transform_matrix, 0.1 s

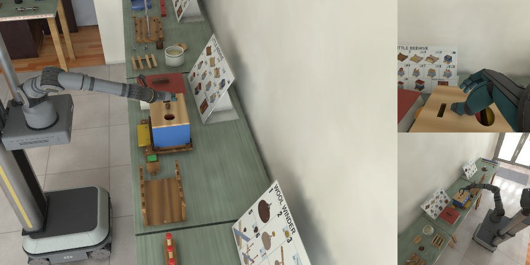R 638 -55 242, 17 67 -72, 96 -27 -2, 35, tips 12 15 105, 18 63 106, 3 63 105. Base. Camera 544 -1462 1350, 12 72 -69, 99 -17 0
matrix: 0.205 0.964 0.172 0.638 0.694 -0.267 0.669 -0.055 0.691 -0.017 -0.723 0.242; gripper: 0.035; thumb: 0.012 0.015 0.105; index: 0.018 0.063 0.106; middle: 0.003 0.063 0.105
base: 0.000 0.000 0.000

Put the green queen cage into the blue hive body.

matrix: 0.205 0.964 0.172 0.637 0.693 -0.267 0.669 -0.055 0.691 -0.018 -0.723 0.242; gripper: 0.046; thumb: 0.012 0.000 0.106; index: 0.015 0.080 0.107; middle: 0.004 0.044 0.088
